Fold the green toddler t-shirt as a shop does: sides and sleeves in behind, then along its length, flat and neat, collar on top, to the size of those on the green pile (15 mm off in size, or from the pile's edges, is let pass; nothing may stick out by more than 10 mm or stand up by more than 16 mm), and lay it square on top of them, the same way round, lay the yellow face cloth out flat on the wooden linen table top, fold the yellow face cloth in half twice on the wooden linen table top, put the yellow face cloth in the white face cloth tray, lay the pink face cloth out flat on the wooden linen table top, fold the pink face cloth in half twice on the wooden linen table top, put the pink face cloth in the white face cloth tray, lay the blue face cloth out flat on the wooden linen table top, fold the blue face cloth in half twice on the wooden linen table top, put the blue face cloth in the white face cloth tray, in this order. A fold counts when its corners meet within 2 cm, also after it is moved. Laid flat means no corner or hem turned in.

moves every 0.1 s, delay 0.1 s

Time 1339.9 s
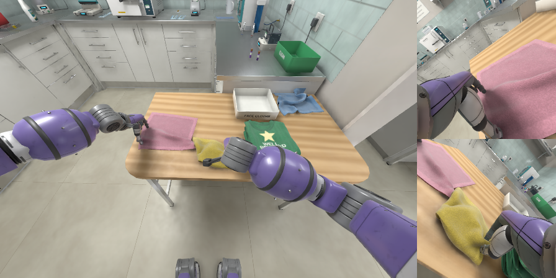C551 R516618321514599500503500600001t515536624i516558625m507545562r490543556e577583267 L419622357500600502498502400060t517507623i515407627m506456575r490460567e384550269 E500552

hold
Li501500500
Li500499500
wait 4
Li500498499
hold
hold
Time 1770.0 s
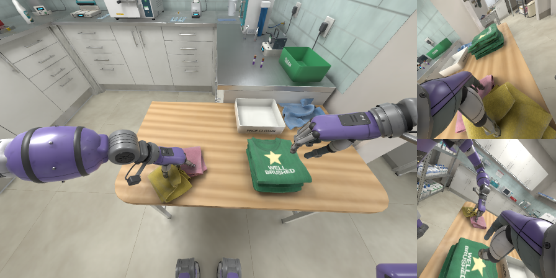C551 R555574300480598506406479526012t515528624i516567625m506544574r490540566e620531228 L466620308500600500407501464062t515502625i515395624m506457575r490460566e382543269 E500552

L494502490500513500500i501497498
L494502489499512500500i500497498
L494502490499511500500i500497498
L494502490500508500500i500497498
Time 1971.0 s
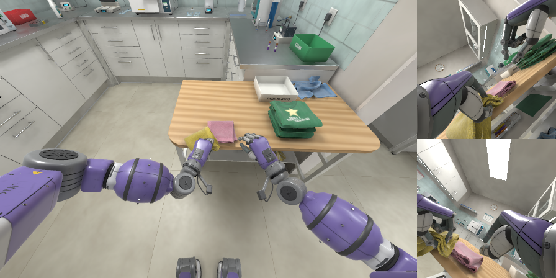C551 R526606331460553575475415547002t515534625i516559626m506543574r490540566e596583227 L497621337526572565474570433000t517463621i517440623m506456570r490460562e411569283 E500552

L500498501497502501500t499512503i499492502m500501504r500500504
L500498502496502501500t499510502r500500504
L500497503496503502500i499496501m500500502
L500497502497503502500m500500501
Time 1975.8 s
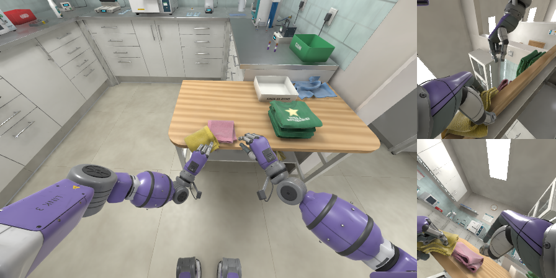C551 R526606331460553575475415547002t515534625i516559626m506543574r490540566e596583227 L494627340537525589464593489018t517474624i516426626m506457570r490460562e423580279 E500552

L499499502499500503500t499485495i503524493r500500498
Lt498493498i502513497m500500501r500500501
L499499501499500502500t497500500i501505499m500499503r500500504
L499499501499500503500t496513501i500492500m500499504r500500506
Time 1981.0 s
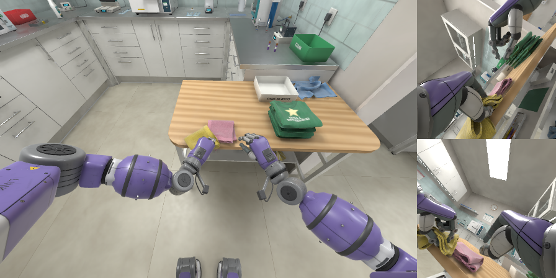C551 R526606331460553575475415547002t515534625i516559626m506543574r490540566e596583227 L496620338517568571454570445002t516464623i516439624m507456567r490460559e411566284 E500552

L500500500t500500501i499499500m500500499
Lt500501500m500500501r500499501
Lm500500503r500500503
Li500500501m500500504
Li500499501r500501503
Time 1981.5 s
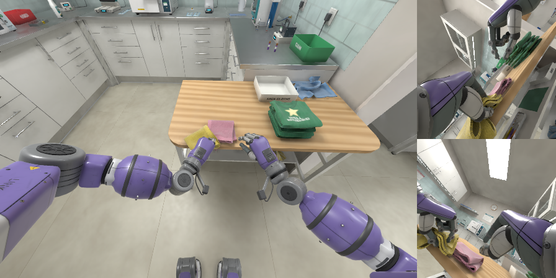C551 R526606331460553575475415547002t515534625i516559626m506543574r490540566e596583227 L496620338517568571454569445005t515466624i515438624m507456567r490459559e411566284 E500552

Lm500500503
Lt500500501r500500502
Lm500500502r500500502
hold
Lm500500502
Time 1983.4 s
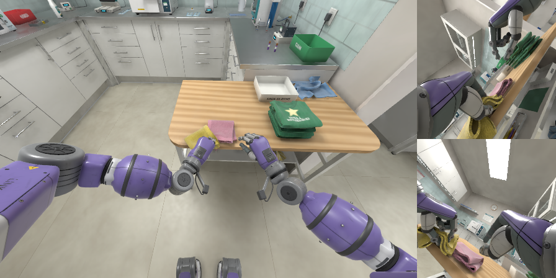C551 R526606331460553575475415547002t515534625i516559626m506543574r490540566e596583227 L496619338517568571454569445000t516462623i516441625m506456567r490459559e411566284 E500552

Lm500500497r500499498
Lm500499498r500499499
Lr500499499
Lr500499499
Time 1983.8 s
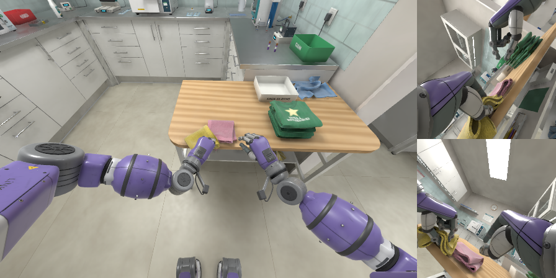C551 R526606331460553575475415547002t515534625i516559626m506543574r490540566e596583227 L496619338517568571454569445000t516462623i516441625m507455563r490458556e411566284 E500552

R500504499501500501500t500497500i499503500 L499499500500501496500
R498509496504499502500t500499500i500501500 L498498499499503492500
R498513494507499504500t500495500i499506500 L497498499499505489500
R497513493508498504500t500500499i500501500 L498497499499505488500
R497514493507498504500t500495500i499505500 L498497500499505487500
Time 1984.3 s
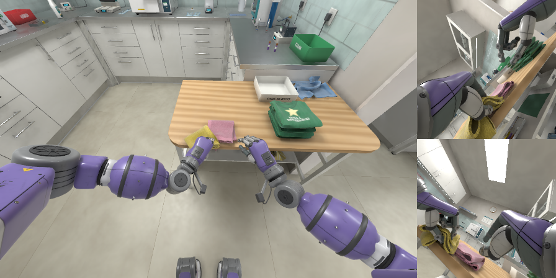C551 R526609330458546578478411541007t515531625i516562626m506543574r490540566e597583230 L496619338528566569459574446000t516462623i516441625m507455563r490457555e408566282 E500552

R497513493507498504500t500499500i500501500 L498496500499505487500e494499497
R497513495506498504500t500494500i500506500 L498497499502503490500
R497513497505498503500t500499500i500502500 L499496499505500493500
R498512498504498502500t500495500i499505500 L500495499507498495500
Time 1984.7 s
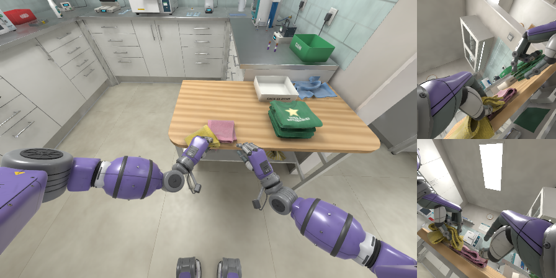C551 R525613327454538580481407533010t515529624i516565626m506543574r490540566e595584232 L496617338541561568468579448000t515462623i516441625m507455563r490457555e406566281 E500552

R498512497504499502500t500499500i499501500 L500495499507497496500
R498512498504499503500t500494500i499506500 L500495498508496496500
R498512498504498503500t500492500i500508500 L500496498507497496500
R499509499 L500497499505498497500
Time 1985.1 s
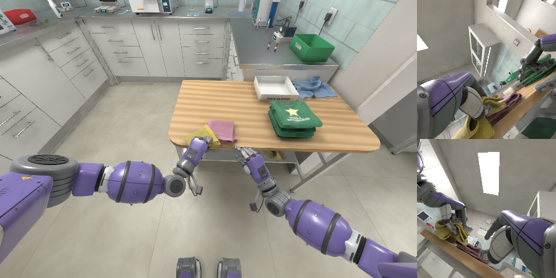C551 R523618326451531581484405527016t515525624i515569626m506543574r490540566e591587234 L496615338542552575475586455000t515461623i516440625m507455563r490457555e408570279 E500552

hold
hold
hold
R500495501497501498500
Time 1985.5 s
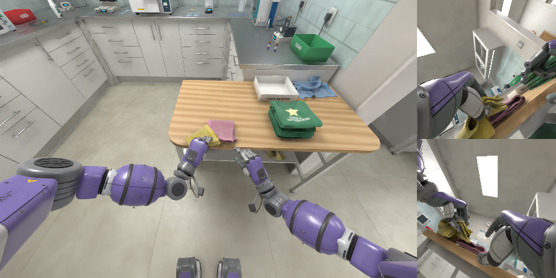C551 R523620326449528581485404524026t515518624i515576626m506543574r490540566e590588236 L496614337542547578478588458000t515461623i516440625m507455563r490457555e409571279 E500552

R500490502493502496500t500498500i500502500
R500486502491502495500t500497500i500503500
R501486502491501494500t500498500i500501500e514489493
R501486502491501494500t501497500i500503500e512490493
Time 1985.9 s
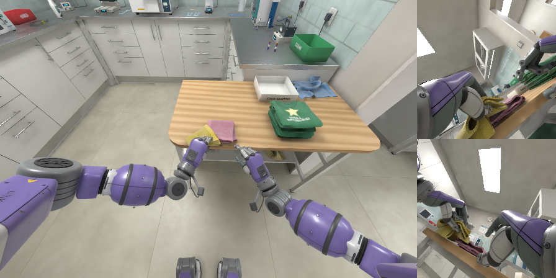C551 R523616327453539579481408534030t515516624i515578626m506543574r490540566e594585232 L496614337542547578478588458000t515461623i516440625m507455563r490457555e409572279 E500552

R500487502491502495500i500502500e508493491
R499487502491502495500t500497500i500503500e503498488
R500487503491501495500e498503485 L500500500
R500487503492501495500t500497500i500503500e490510481
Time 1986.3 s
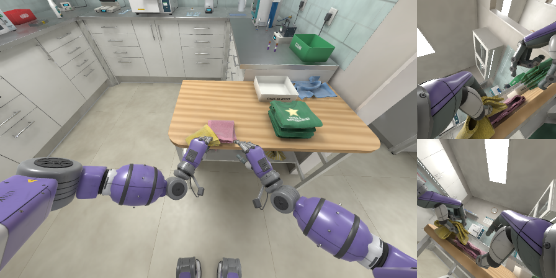C551 R523612327458551575476414544033t515514624i515580626m506543574r490540566e596583229 L496614337542547578478588458000t515461623i516440625m507455563r490457555e409571279 E500552

R498487503493501496500t500499500i500500499e465527467
R495485503495500497500t500497500i500503500e432543458
R499490502495501497500e405546459
R503494499495501496500e421530476
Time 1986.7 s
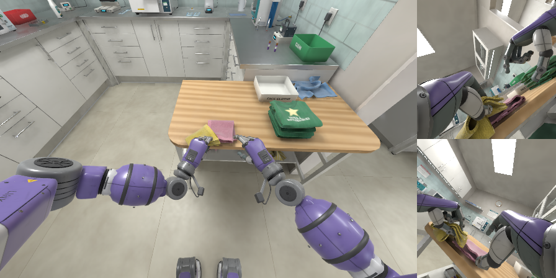C551 R523607329461561570471420553036t515511624i515582625m506543574r490540566e582593217 L496614338542547578478588458000t515461623i516440625m507455563r490457555e409571279 E500552

R504499500494502496500t500498500i500501500e456514492
R502499504493501496500t500498500i500501500e478507505
R499500509492501496500t500498500i500502500e486506514
R497503512491500495500t500498500i500502500e492504519
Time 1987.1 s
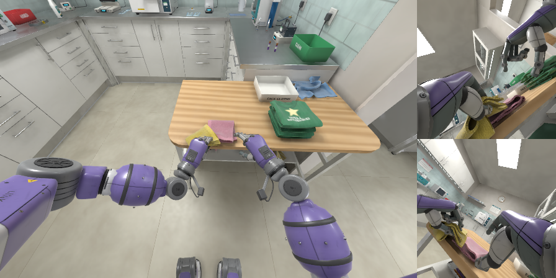C551 R524606329466569564468428561041t515508624i515585626m506543574r490540566e559602214 L496614337542547578478588458000t515461623i516440625m507455563r490457555e409571279 E500552

R497504513491500495500t500498500i500502500e498503521
R498503513491500495500t500497500i500502500e502502523
R498504512490500495500i500502500e505501524
R497504512490500495500t500497500i500503500e501501524
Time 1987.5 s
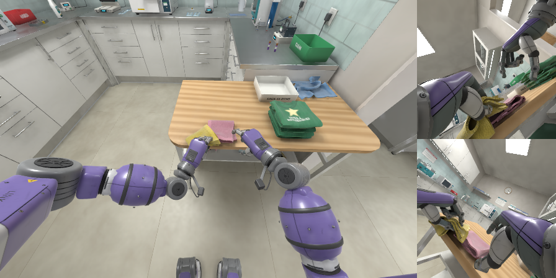C551 R523607334470577556464437568044t515506624i515587626m506543574r490540566e559603220 L496614337542547578478588458000t515461623i516440625m507455563r490457555e409571279 E500552

R497504513491500495500e497500524
R497503513491500495500t500497500i500503500e500499525
R497503513491500495500i500503500e506497527
R497504512491500495500t500497500e506497527
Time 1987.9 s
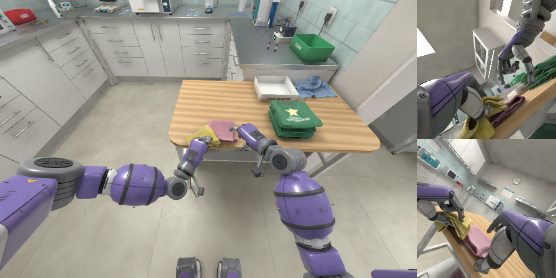C551 R522609338476586545460449576048t515503624i515590626m506543574r490540566e559603230 L496614338542547578478588458000t515461623i516440625m507455563r490457555e409571279 E500552

R497504512491500495500t500497500i500502500e500497526
R497504513491500495500i500502500
R497504512491500495500
R498509509493500496500
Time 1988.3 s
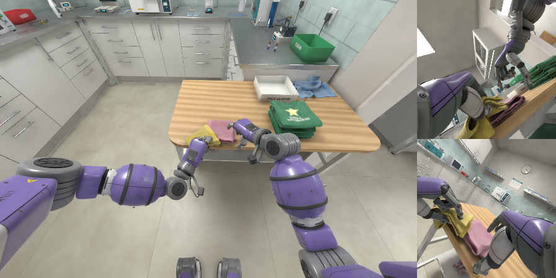C551 R521611343482593533457462582053t515500625i515593626m506543574r490540566e559601241 L496613337542547578478588458000t515461623i516440625m507455563r490457555e409571279 E500552

R499514505
R500518503
R500518502
R500515501
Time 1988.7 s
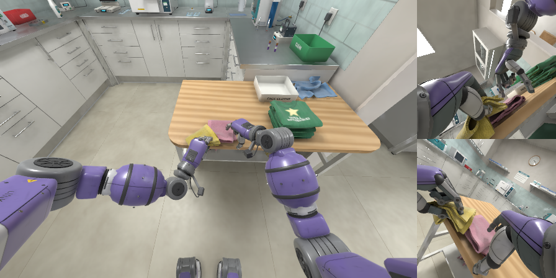C551 R521616346486595527455469584054t515500624i515594626m506543574r490540566e558601245 L496614337542547578478588458000t515461623i516440625m507455563r490457555e409571279 E500552

R500509500
R500505500
R500505500
R500505500
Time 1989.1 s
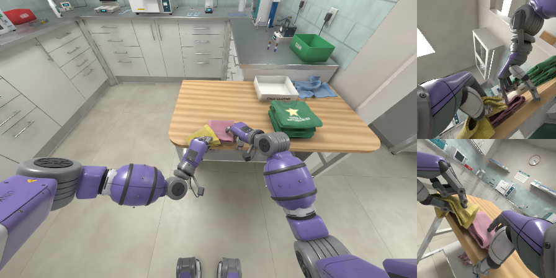C551 R521621346486595527455469584054t515500624i515594626m506543574r490540566e558601244 L496614337542547578478588458000t515461623i516440625m507455563r490457555e409571279 E500552

R500505500
hold
R500502500
hold
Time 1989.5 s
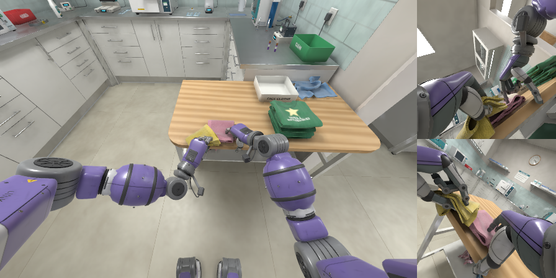C551 R521623346486595528455469584054t515500624i515594626m506543574r490540566e558601244 L496614337542547578478588458000t515461623i516440625m507455563r490457555e409571279 E500552

hold
R500501498 L500500497501500500500
R500501496 L500500495
R500501494 L500500493
R500500494i501498500 L500499494
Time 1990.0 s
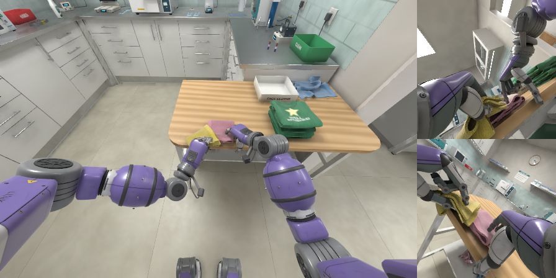C551 R521623345486595528455469584055t515500624i515595625m506543574r490540566e558601243 L496614336542547578478588459000t515461623i516440625m507455563r490457555e409572278 E500552

R500500494 L500500494
R500500494 L500500494
R500501494 L500500494
R500501494i500498500 L500500494
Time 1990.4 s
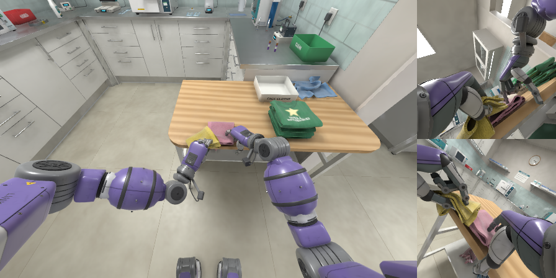C551 R521623342486595528455469584054t515500624i515595625m506543574r490540566e559602240 L496613334542547578478588459000t515461623i516440625m507455563r490457555e408572277 E500552

R500501494 L500500494
R500500494 L500500494
R500500494 L500500494e500499501
R500500494 L500500494
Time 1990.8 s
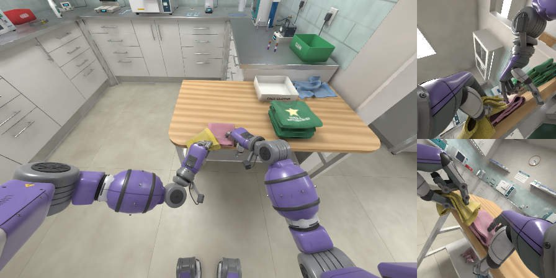C551 R521623340486595528455469584054t515500624i515595625m506543574r490540566e559602238 L495613331542547578478588459000t515461623i516440625m507455563r490457555e407573276 E500552

R500501494 L501499495
R500500494 L500500494
R500500494 L500500494
R500500494i500498501 L500500494
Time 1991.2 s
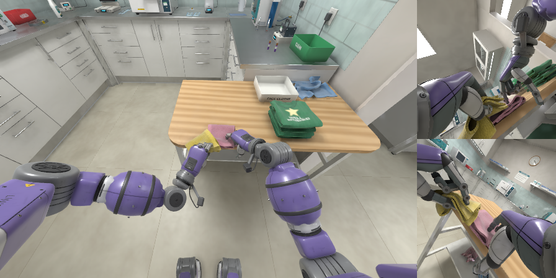C551 R521623338486595528455469584054t515500624i515595625m506543574r490540566e559602236 L496613329542547578478588459000t515461623i516440625m507455563r490457555e407573276 E500552

R500501494 L500500494
R500501494 L500500494
R500500494 L500500494
R500500494i501497500 L500500494
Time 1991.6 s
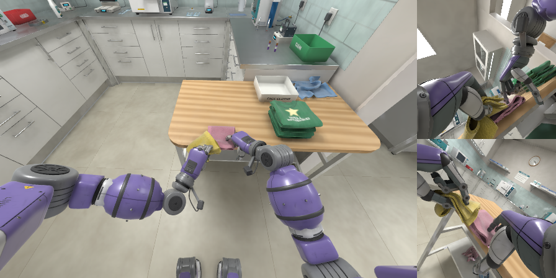C551 R521623335486595528456469584054t515500624i515595625m506543574r490540566e560603234 L496613327542547578478588459000t515461623i516440625m507455563r490457555e407573275 E500552

R500501494 L500500494
R500501494 L500500494
R500500494 L500500494
R500500495 L500500495
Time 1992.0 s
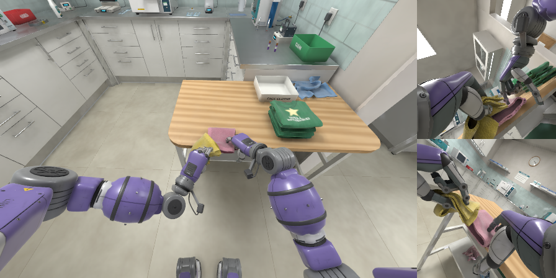C551 R521623332486595528456469584054t515500624i515594625m506543574r490540566e560603231 L496613324542547578478588459000t515461623i516440625m507455563r490457555e406574274 E500552

R500501497 L500500497
Ri500499501
hold
hold
R500500500i499499500
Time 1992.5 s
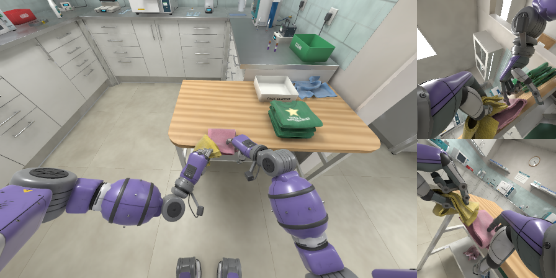C551 R521623331486595528455469584054t515500624i515594626m506543574r490540566e560603230 L496613323542547578478588459000t515461623i516440625m507455563r490457555e406574274 E500552

hold
Rt500501500
R500502500502501503500i501500500m500500499r500500499
R499503501504502506500
R499504501506503508500i500500499m500501500r500499500
R498503501506503509500t500501500i499500500r500500499
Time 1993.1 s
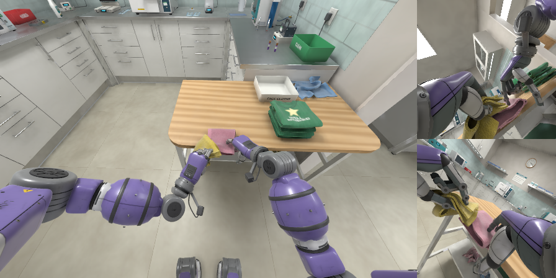C551 R520623332482594530458465584053t515500625i515594626m506543574r490540566e560603228 L496613323542547578478588459000t515461623i516440625m507455563r490457555e406574274 E500552

R498504501506502509500t500502500i500499500m500500501r500500501
R499503501506502508500t500501500i500498500r500501500
R499503501506502508500m500500499
R498504501506502508500t500504500i500497500m500500499
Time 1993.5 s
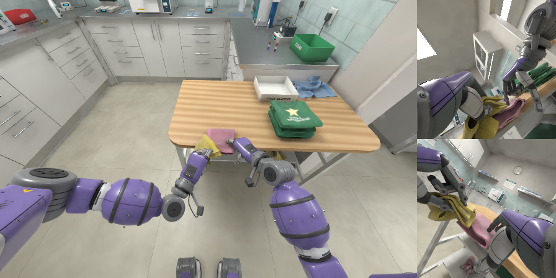C551 R519624332472588539466453581051t515502625i515592625m506544575r490540566e560603223 L496613323542547578478588459000t515461623i516440625m507455563r490457555e406574274 E500552

R498504501506502508500t500501500i500498500
R498504501507502508500t500501500
R498503502508502506500t500503500i500495500m500500501
R498503502510501505500t500501500i500498500m500499500
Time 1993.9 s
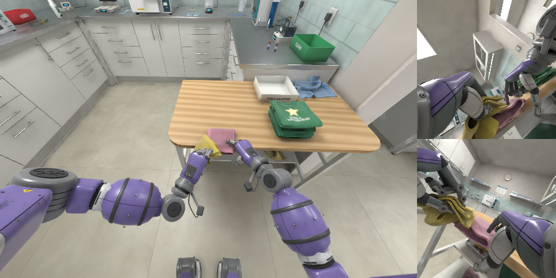C551 R518625333464580548474442577048t515504625i515590625m506544574r490541566e563602221 L496613323542547578478588459000t515461623i516440625m507455563r490457555e406574274 E500552

R498502502511501503500t500501500i500498500m500500499r500500499
R499503503511501503500t500503500i500495500m500500501r500500501
R499503503511501503500t500504500m500500501
R500503503511501503500i500495500
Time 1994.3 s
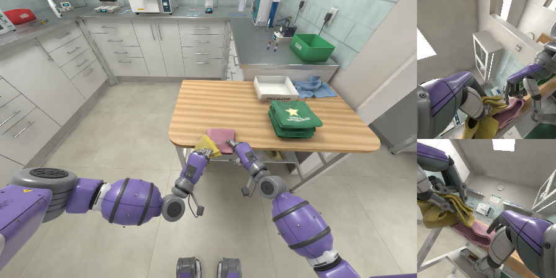C551 R517626335461569561479429567043t515506625i515585625m506543574r490541566e575598225 L496613323542547578478588459000t515461623i516440625m507455563r490457555e406574274 E500552

R500503502511500503500t500504500i500496500e526485524
R500503502511500503500i500495500
R500503503511501503500t500503500i500496500
R499503503511501503500t500503500i500495500
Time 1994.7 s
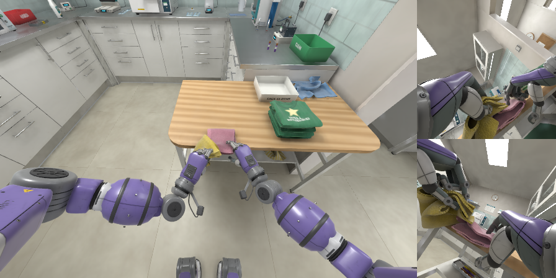C551 R517627336459558570482420557037t515510625i515582625m506543575r490541566e582594232 L496614323542547578478588459000t515461623i516440625m507455563r490457555e406574274 E500552

R498501503511500502500t500503500
R499501502511499500500t500504500i500495500
R499501503511499500500t500504500
R499500503509499500500t500504500i500495500
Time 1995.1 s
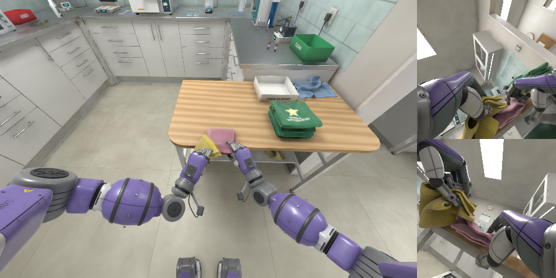C551 R517627337457544579484410541031t515515625i515578625m506543575r490541567e580594238 L496614323542547578478588459000t515461623i516440625m507455563r490457555e406574274 E500552

R500499502505499499500t500504500
R500498501500500499500t500501500i500498500m500500499r500500499
R500499501498500499500t500501500i500498500
R500498500497500499500t500504500i500496500m500501500
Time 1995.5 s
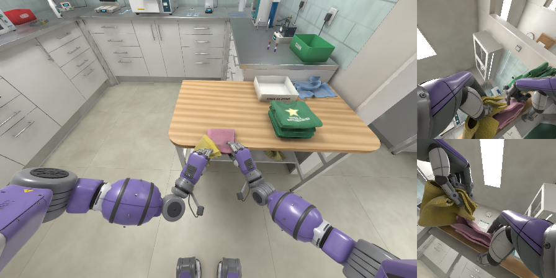C551 R517626338457540581484408536026t515518625i515575625m506543574r490541566e580594239 L496614323542547578478588459000t515461623i516440625m507455563r490457555e406574274 E500552

R500498501497500498500t500501500i500498500
R500498500t500502500i500498500m500500499r500500499
R500499500499500499500m500500501r500499500
Rt500502500i500498500m500500499
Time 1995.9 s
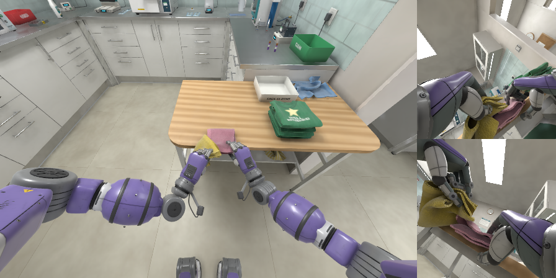C551 R517626338458543580482410539024t515520625i515574625m506544574r490541565e581594238 L496614323542547578478588459000t515461623i516440625m507455563r490457555e406574274 E500552

Rm500500501r500500501
Rm500500499
R500500500499500500500t500503500i500497500m500500501
R500499501498500499500t500505499i501495499
R500498501497500499500t500502500i500497500
